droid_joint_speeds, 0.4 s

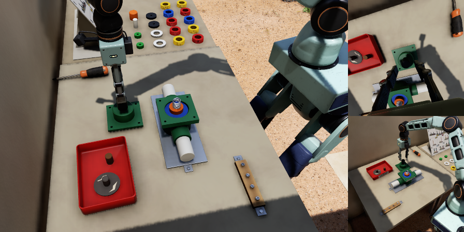R joints 40 54 47 76 -39 67 22, 610 -139 125, 0 0 -100, -20 -98 0, 56. Torso joints 347. Base. Camera 726 516 717, -27 -62 -74, -92 40 1

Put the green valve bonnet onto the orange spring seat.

[0.00, 0.15, -0.01, 0.02, -0.09, -0.11, 0.04, 0.59, -0.002, 0.000, 0.000, 0.000]
